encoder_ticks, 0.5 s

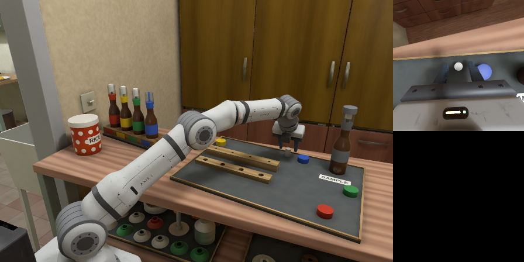R joints 37 54 41 15 62 -34, 735 -446 1177, 46 -6 -89, -13 -99 0, 48. Torso joints 590. Base. Camera -334 -500 1662, 85 37 -38, 39 -92 -1
2470,2660,2511,2222,2753,1658,48,590,0,0,2048

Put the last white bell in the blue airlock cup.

2470,2660,2511,2222,2753,1658,15,590,0,0,2048
